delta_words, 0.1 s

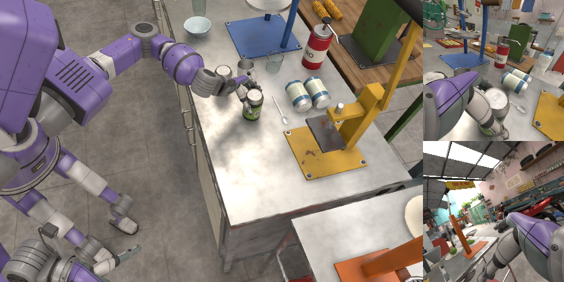R -135 647 106, 85 41 35, 48 -31 -82, 96, tips 15 -12 123, 21 106 124, 4 106 125, -13 107 122. L 147 790 684, 63 74 -23, -34 0 -94, 91, tips 15 6 124, 21 -99 126, 4 -100 125, -12 -100 122. Camera 1694, 0 84 55, 100 0 0

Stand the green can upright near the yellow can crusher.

R right 0 L right 1 down 6 close 8t500495501i500502500m500502500r500502500
